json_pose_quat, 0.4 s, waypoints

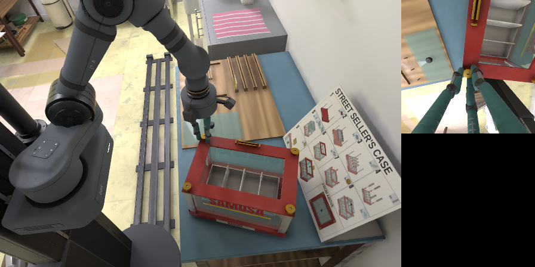R 429 194 199, 0 0 -100, 48 -88 -1, 22. Base. Camera 441 -345 875, -3 63 -77, 99 -8 -10
{"arm": {"position": [0.429, 0.194, 0.199], "rotation": [0.002, -0.969, -0.246, 0.002], "gripper": 0.022}, "base": [0.000, 0.000, 0.000]}

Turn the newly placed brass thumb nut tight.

{"arm": {"position": [0.430, 0.196, 0.200], "rotation": [0.003, -0.989, -0.146, 0.001], "gripper": 0.037}, "base": [0.000, 0.001, 0.000]}
